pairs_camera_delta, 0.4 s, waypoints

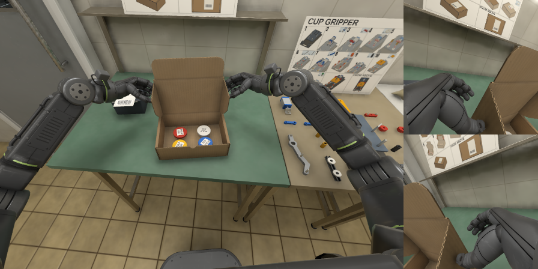R 85 -146 557, -84 41 35, -10 -77 63, 44, tips 12 11 104, 18 67 106, 4 67 105, -10 68 102, -23 69 92. L -158 -131 545, 85 34 41, 0 77 -64, 45, tips 11 -10 104, 17 -68 106, 4 -67 105, -10 -68 102, -23 -70 92. Base. Camera 1358, 0 -63 -77

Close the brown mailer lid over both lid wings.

R: position x=-22 y=+3 z=-3 rotation rx=+0.3 ry=-11.2 rz=-13.8 grip=-1 thumb thumb_x=+2 thumb_y=+2 thumb_z=+0 index index_x=+0 index_y=-2 index_z=+0 middle middle_x=+0 middle_y=-1 middle_z=+0 ring ring_x=+0 ring_y=+0 ring_z=+0 little little_x=+0 little_y=-1 little_z=+0 | L: position x=+19 y=+0 z=-1 rotation rx=-0.3 ry=+9.8 rz=+11.9 grip=-4 thumb thumb_x=+2 thumb_y=-4 thumb_z=+0 index index_x=+0 index_y=+3 index_z=+0 middle middle_x=+0 middle_y=+1 middle_z=+0 ring ring_x=+0 ring_y=+1 ring_z=+0 little little_x=+0 little_y=+1 little_z=+0 | base forward=+0 left=+0 turn_left=+0.0
